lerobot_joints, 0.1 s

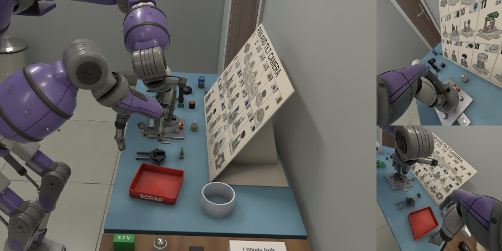R joints 73 50 -19 108 68 -88 -2, 536 -246 153, 0 0 -100, 82 57 -1, 46, tips 15 5 124, 15 88 125, 7 44 74, -10 40 66. L joints 124 2 -110 75 84 -105 157, 531 29 55, 0 0 -100, -8 -100 0, 8, tips 15 -35 124, 24 -58 125, 6 -58 125, -10 -40 65. Torso joints 353. Base. Camera 721 -887 633, -11 83 -55, 98 17 6
{"right_j1.pos": 72.9, "right_j2.pos": 49.6, "right_j3.pos": -19.2, "right_j4.pos": 108.0, "right_j5.pos": 68.0, "right_j6.pos": -87.6, "right_j7.pos": -2.3, "right_grip.pos": 48, "right_thumb_x.pos": 14.6, "right_thumb_y.pos": 4.9, "right_thumb_z.pos": 124.3, "right_index_x.pos": 15.1, "right_index_y.pos": 88.4, "right_index_z.pos": 125.4, "right_middle_x.pos": 6.5, "right_middle_y.pos": 43.6, "right_middle_z.pos": 74.1, "right_ring_x.pos": -9.9, "right_ring_y.pos": 40.4, "right_ring_z.pos": 65.7, "left_j1.pos": 124.3, "left_j2.pos": 1.9, "left_j3.pos": -110.4, "left_j4.pos": 74.7, "left_j5.pos": 83.8, "left_j6.pos": -105.4, "left_j7.pos": 157.0, "left_grip.pos": 8, "left_thumb_x.pos": 15.1, "left_thumb_y.pos": -35.3, "left_thumb_z.pos": 124.3, "left_index_x.pos": 23.7, "left_index_y.pos": -58.4, "left_index_z.pos": 125.1, "left_middle_x.pos": 5.9, "left_middle_y.pos": -58.1, "left_middle_z.pos": 125.0, "left_ring_x.pos": -9.9, "left_ring_y.pos": -40.3, "left_ring_z.pos": 65.4, "t1.pos": 352.7, "forward.pos": 0.0, "left.pos": 0.0, "turn_left.pos": 0.0}

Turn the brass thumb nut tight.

{"right_j1.pos": 72.8, "right_j2.pos": 49.5, "right_j3.pos": -19.3, "right_j4.pos": 107.9, "right_j5.pos": 67.9, "right_j6.pos": -87.5, "right_j7.pos": -2.4, "right_grip.pos": 48, "right_thumb_x.pos": 14.5, "right_thumb_y.pos": 5.0, "right_thumb_z.pos": 124.3, "right_index_x.pos": 15.1, "right_index_y.pos": 88.8, "right_index_z.pos": 125.4, "right_middle_x.pos": 6.5, "right_middle_y.pos": 43.6, "right_middle_z.pos": 73.6, "right_ring_x.pos": -9.9, "right_ring_y.pos": 40.4, "right_ring_z.pos": 65.8, "left_j1.pos": 127.7, "left_j2.pos": 7.4, "left_j3.pos": -113.5, "left_j4.pos": 90.3, "left_j5.pos": 72.9, "left_j6.pos": -96.5, "left_j7.pos": 142.4, "left_grip.pos": 0, "left_thumb_x.pos": 16.1, "left_thumb_y.pos": -49.3, "left_thumb_z.pos": 119.3, "left_index_x.pos": 22.7, "left_index_y.pos": -51.4, "left_index_z.pos": 123.1, "left_middle_x.pos": 5.9, "left_middle_y.pos": -52.1, "left_middle_z.pos": 122.0, "left_ring_x.pos": -9.9, "left_ring_y.pos": -40.3, "left_ring_z.pos": 62.5, "t1.pos": 353.7, "forward.pos": 0.0, "left.pos": 0.0, "turn_left.pos": 0.0}
